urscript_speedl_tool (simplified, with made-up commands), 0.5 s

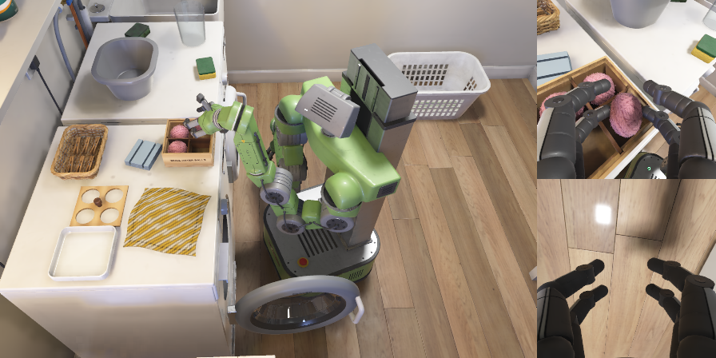R 56 1705 1443, -1 100 3, -98 0 -20, 50, tips 18 -33 146, 18 33 147, -18 33 147, -18 -33 146. L -225 966 978, -59 58 56, 62 -12 77, 38, tips 18 27 147, 18 -27 147, -18 -27 146, -18 27 147. Base. Camera 1914, 0 79 61, 100 0 0

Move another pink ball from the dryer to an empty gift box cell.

right: speedl(in_tool([0.000, 0.000, 0.000, 0.00, 0.00, 0.00]), a=5)
right: rq_move(153)
right: set_thumb([0.000, 0.000, 0.000])
right: set_index([0.000, 0.000, 0.000])
right: set_middle([0.000, 0.000, 0.000])
right: set_ring([0.000, 0.000, 0.000])
left: speedl(in_tool([-0.026, -0.003, 0.019, 0.01, -0.01, 0.00]), a=5)
left: rq_move(173)
left: set_thumb([0.000, 0.006, 0.000])
left: set_index([0.000, -0.006, 0.000])
left: set_middle([0.000, -0.006, 0.001])
left: set_ring([0.000, 0.006, 0.001])
set_base([0.000, 0.000, 0.000])
